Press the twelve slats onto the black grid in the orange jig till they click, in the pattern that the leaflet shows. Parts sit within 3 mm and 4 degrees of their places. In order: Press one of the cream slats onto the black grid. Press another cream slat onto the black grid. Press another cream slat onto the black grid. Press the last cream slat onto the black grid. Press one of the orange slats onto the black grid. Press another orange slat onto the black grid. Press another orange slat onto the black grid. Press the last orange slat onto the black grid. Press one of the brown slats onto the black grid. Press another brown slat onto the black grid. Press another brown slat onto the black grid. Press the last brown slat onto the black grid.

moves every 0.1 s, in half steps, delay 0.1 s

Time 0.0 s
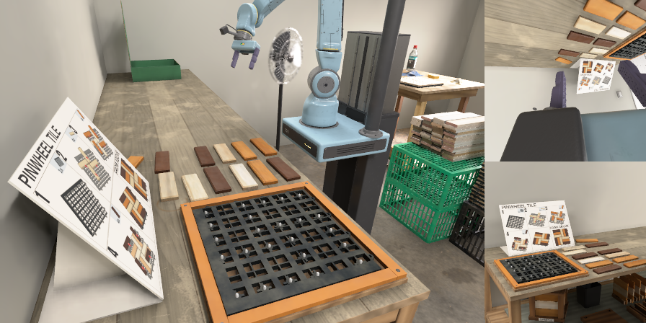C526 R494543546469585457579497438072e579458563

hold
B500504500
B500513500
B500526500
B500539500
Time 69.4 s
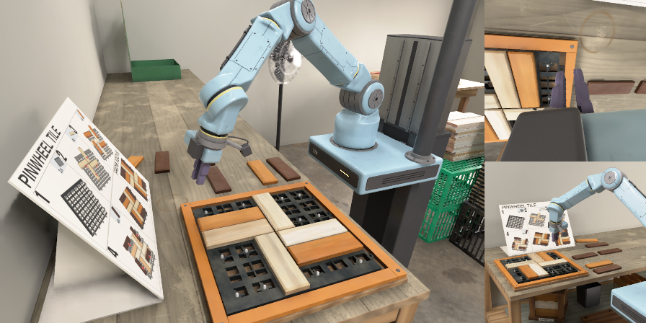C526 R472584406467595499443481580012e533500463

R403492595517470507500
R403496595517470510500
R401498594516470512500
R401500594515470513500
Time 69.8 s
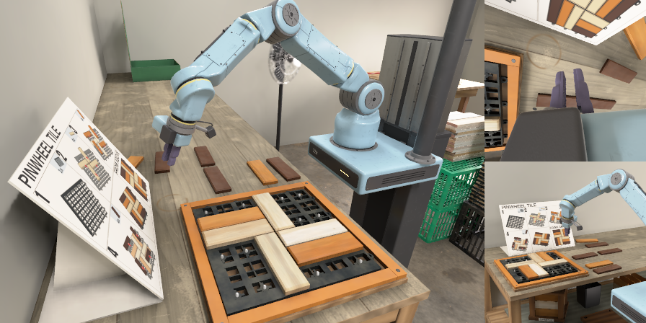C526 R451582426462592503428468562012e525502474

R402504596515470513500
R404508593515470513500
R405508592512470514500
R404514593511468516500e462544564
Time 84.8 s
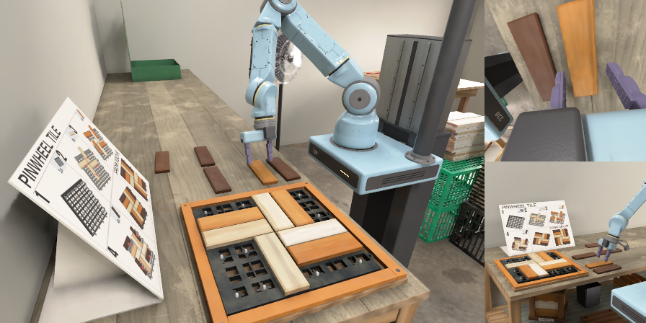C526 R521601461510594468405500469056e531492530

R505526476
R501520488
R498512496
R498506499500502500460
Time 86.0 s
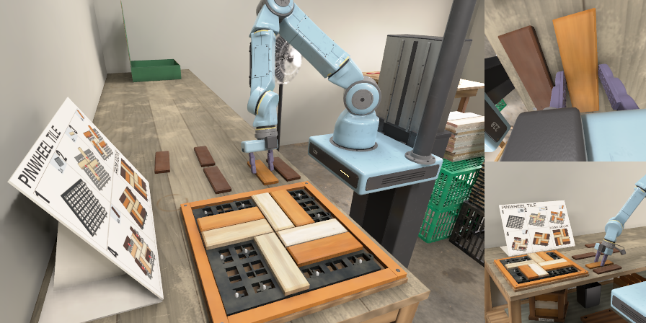C526 R521606457510595469405499469045e527493521

R500478500
R500458497
R497440483
R497432460
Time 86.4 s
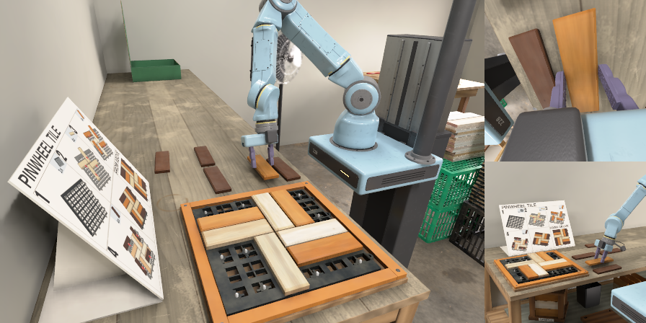C526 R521601456509595469405499469045e530491523

R493436425
R490446396
R487460379
R489472377498500499500
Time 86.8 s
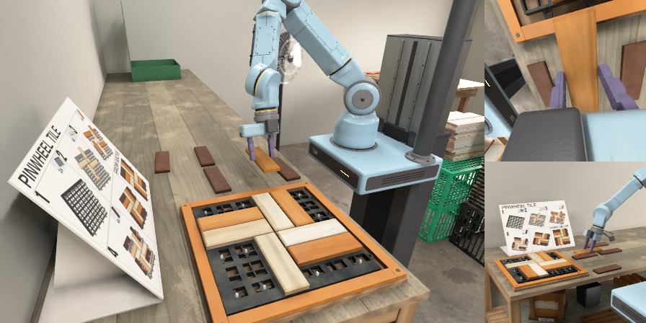C526 R519587438510595469405499469045e532488517

R488482374
R486490371
R486494371
R487498373
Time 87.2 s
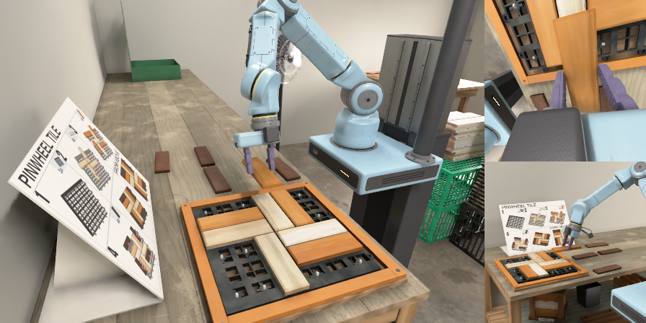C526 R516583411510594469405500469045e527492497

R487504373498500499500e484552401
R485508372e486560401
R485512372e496566395
R486516378
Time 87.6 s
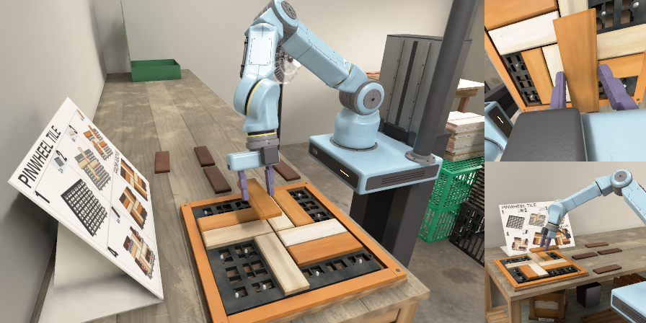C526 R513584384511594468405501469045e524503475

R486520391
R489524407
R491524431
R492524450
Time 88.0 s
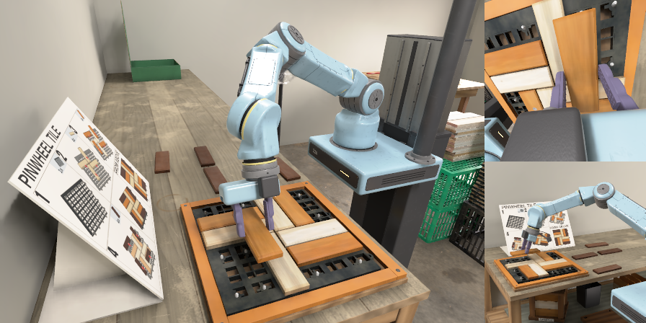C526 R511588363511594468405500469045e526517455

R493522472
R497518488
R498508496
hold
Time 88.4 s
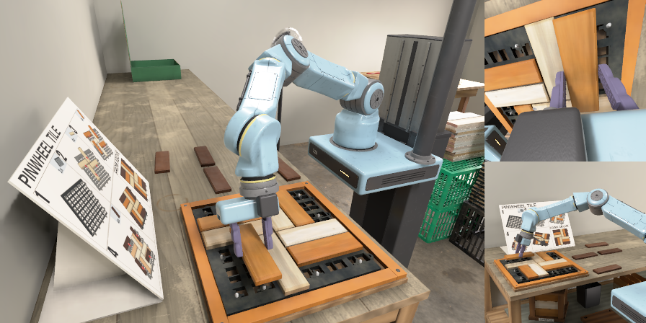C526 R509593356510594468405500469045e528524447

R500500500
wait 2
R502506494
R505512486500500503500
R504516488
R502516494500500503500
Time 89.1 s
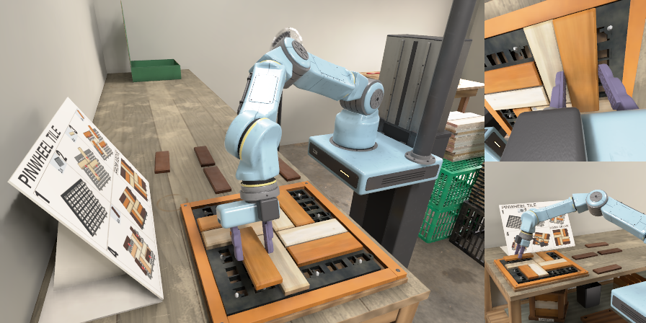C526 R510594354510594468405499469045e529526446

R498514499
R501512498
R500508500
R500506500500500500510
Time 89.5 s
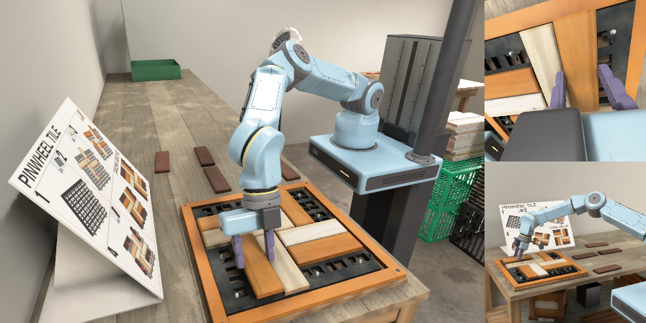C526 R510597353509594468405498469045e529527444

R500502500500500500507
R500500500
hold
hold
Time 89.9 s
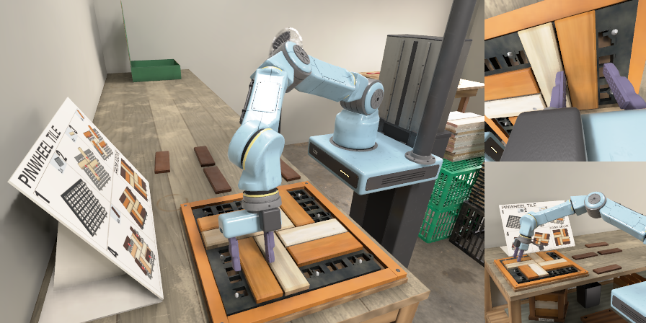C526 R510598353509594468405498469052e529528444

R502492501
R502486501
R494488498
R486496495501500498474
R488504493
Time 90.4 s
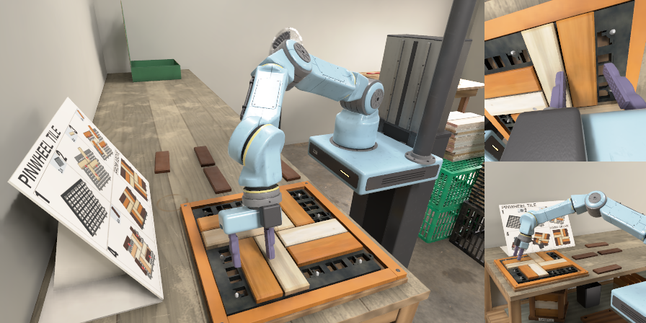C526 R510596353509594468405498469052e529527444

R494510495
R497514498
R500520500
R500522500
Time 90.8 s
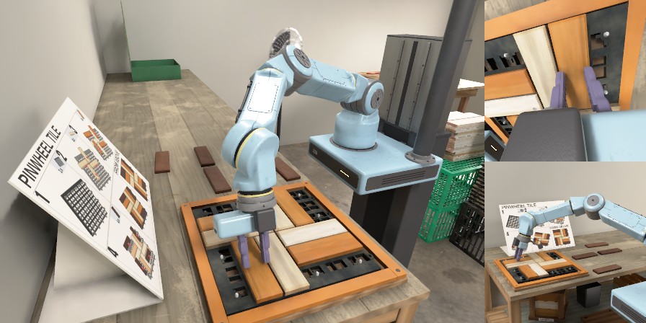C526 R508597352509595469405499469026e529530443

R500528500
R500528500
R500528500
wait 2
R500502500
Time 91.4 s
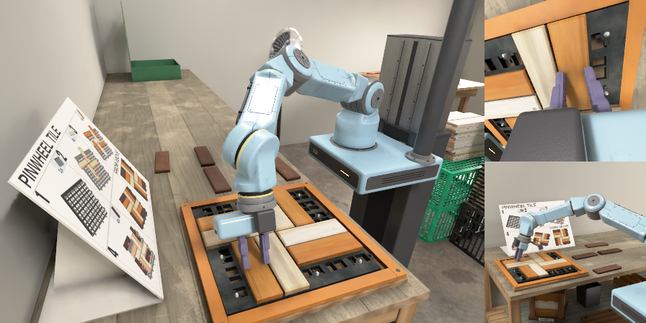C526 R508598352509594468405498469026e529530443

R499474504
R495448524
R489436549499500502530e482444554
R479450582498498499500
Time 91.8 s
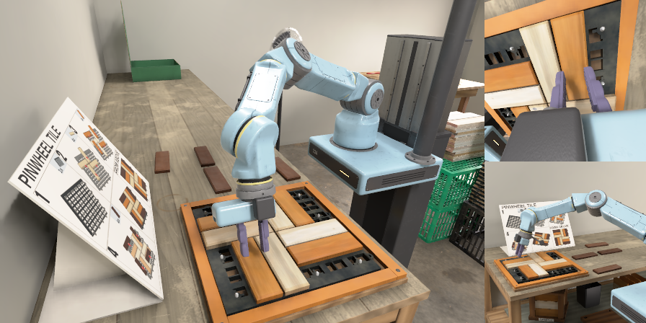C526 R508592354509594469405499469026e529526445

R473466607
R471478620498500499500
R471486623498500499500
R471496623498498499500
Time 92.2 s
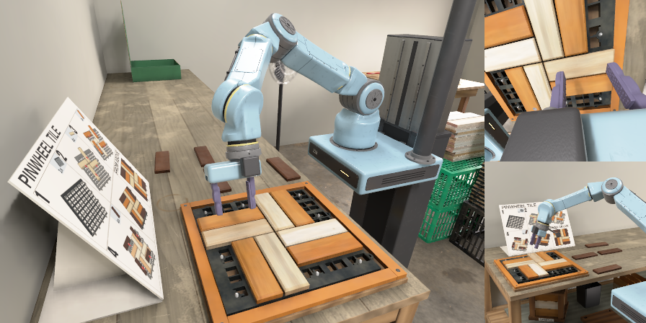C526 R502584379510594467405499468056e522512466

R471500623
R470506625498500499500e484480610
R471508620e486488607
R470514622498500499500
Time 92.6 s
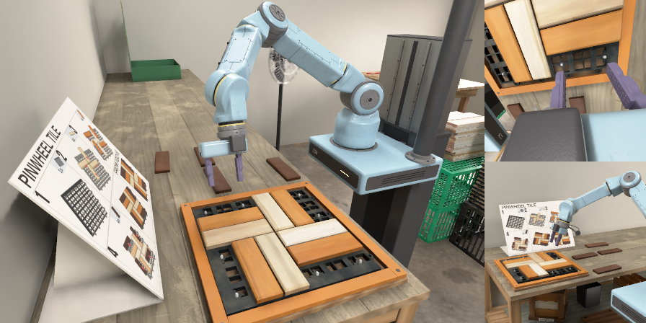C526 R497584402510594466405499468056e519505489

R472518619498498499500
R472524619
R472528616
R476534599498500499500
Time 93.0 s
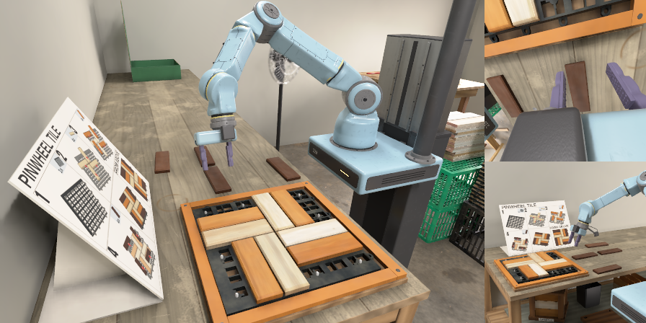C526 R490589432511593465406499467056e518504511

R481538580
R484538558
R491536538500498500500
R496530519
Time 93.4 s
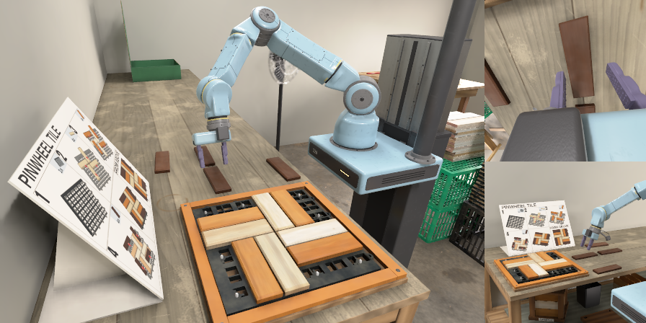C526 R487597448512593465406500467056e518507524

R498522506
R500512500
hold
hold
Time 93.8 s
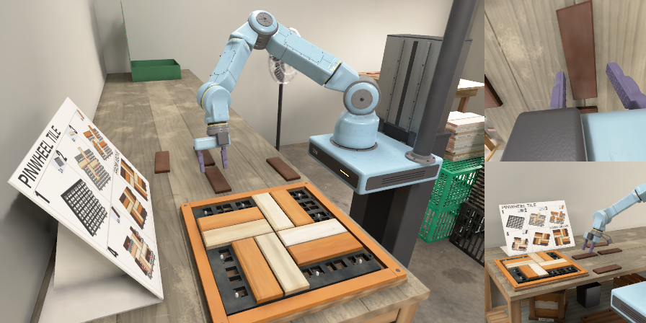C526 R487601450512593465406500466056e516510526

hold
R506510489
R510520480503498500500
R507524480
R501522488502500501500
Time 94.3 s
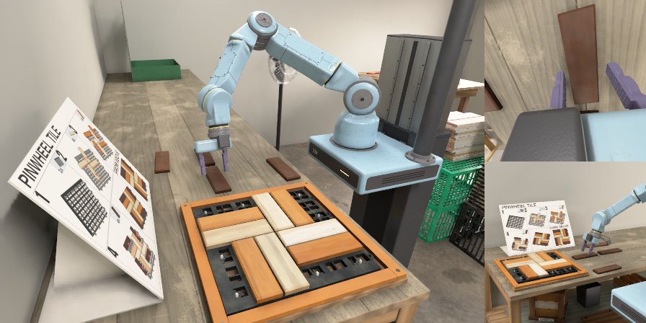C526 R487602448513593465406500466056e515511524

R498514496
R498506499500500500460
R499502502500500500460
R500500500500500500460
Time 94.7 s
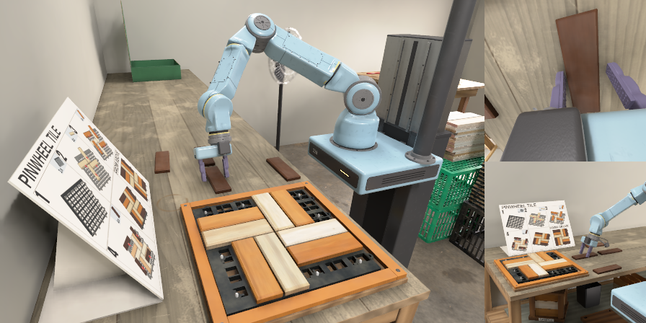C526 R488606446512593466406500465056e514513521

R500500500500500500460
R500500500500500500490
R500500500500500500490
R500496500500500500490
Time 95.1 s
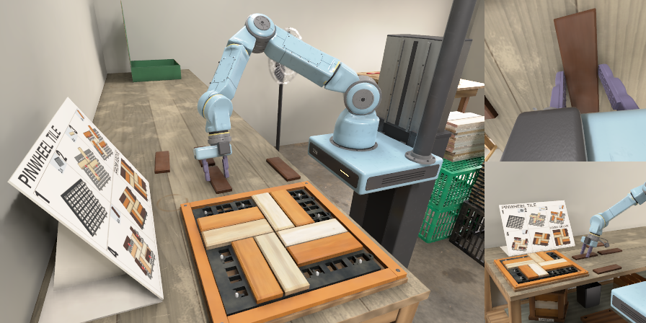C526 R488606446512593466406500465045e514513521

R500478500e506492509
R501456498
R502440484
R503432465
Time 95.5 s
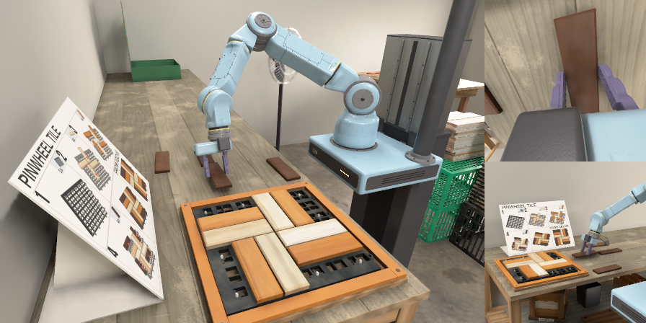C526 R488601446512593466406500466045e515511523

R508436432
R512446407500502500500
R516460387
R514472383
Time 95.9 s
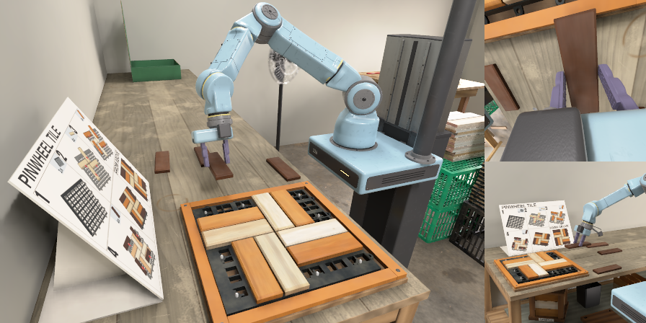C526 R489589436512593466406500466045e518504513

R513482381498500499500e494518411
R514490383e495524412
R515494382e498528404
R515498382499502502500
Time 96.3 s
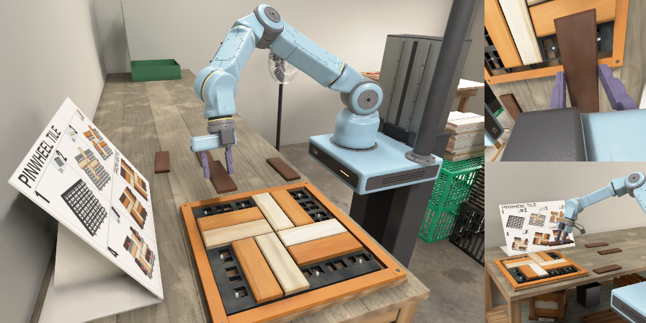C526 R492584407513593466406501467045e517507493

R513502381
R515506379498502499500
R513514381
R512516387
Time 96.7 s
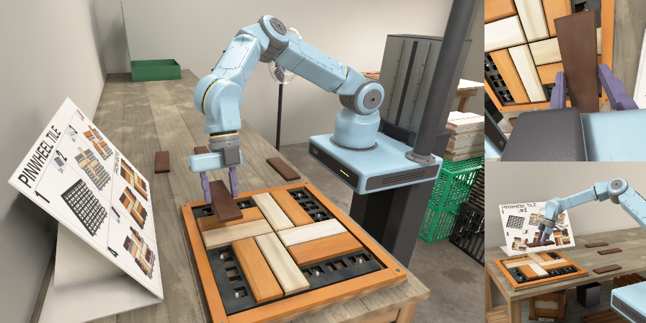C526 R495584381512593465405500468045e519515471

R512520400
R511522414
R508524436499502502500
R505524456
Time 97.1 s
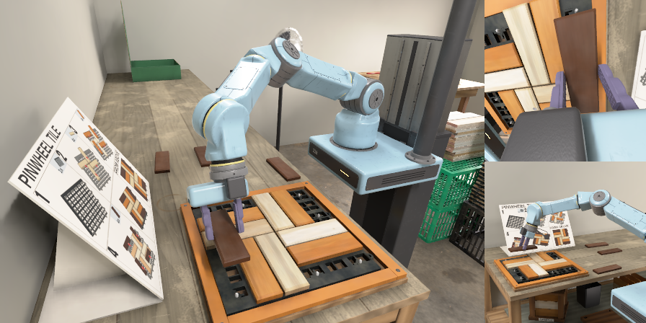C526 R497587361513593465405501468045e525528449

R501520476
R500516487
R498510496
R501504498
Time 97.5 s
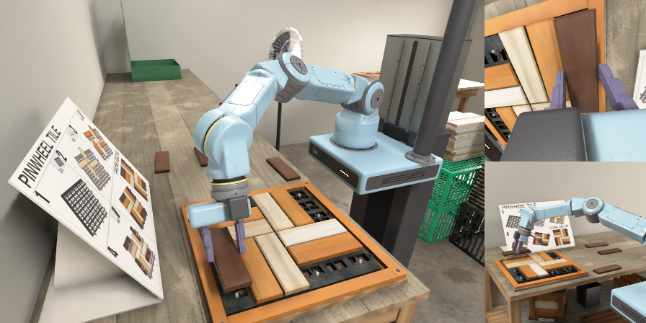C526 R497592352512593464405500468045e528534442

hold
hold
R502504494
R506510489502500501500
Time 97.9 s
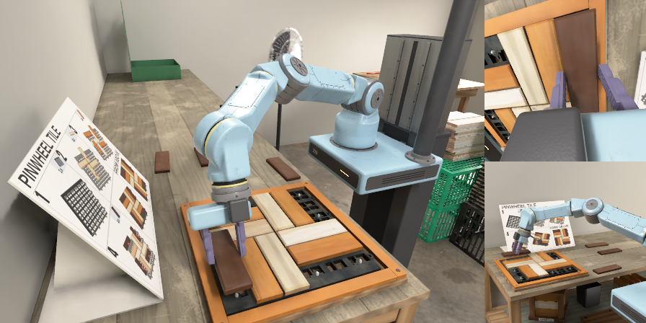C526 R498593352512593464405500468045e528534442

R508516489
R504518495500500503500
R501514498
R500510500
